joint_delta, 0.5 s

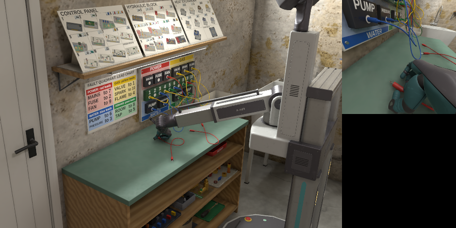R joints -18 71 193 -48 -72 144, 751 75 5, 50 -6 -86, -16 -99 -3, 18, tips 17 22 104, 17 74 106, 6 36 86, -9 31 79, -18 32 70. Torso joints 688. Base. Camera -420 1893 1027, 48 -80 -37, -85 -52 2

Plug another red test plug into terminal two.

R488503535522402594490t501505500i501491499m500500500r500500499l500500501 B500500500
